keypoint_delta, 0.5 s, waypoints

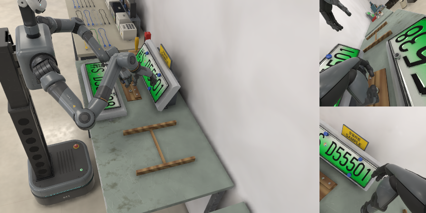R -7 943 1180, -3 100 9, 92 -1 38, 80, tips 17 -2 124, 28 95 125, 6 95 125, -17 95 121. L -125 1134 1375, 14 99 2, -69 8 72, 11, tips 17 -27 107, 26 -66 109, 6 -43 74, -13 -40 66. Base. Camera 1209, 6 69 72, 100 -9 0

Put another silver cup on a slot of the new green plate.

R500500500504500501496500498t500500500i500500500m500500500r500500500 L518525529520498498500499495t500500500i499501500m500500500r500500499 B500500500
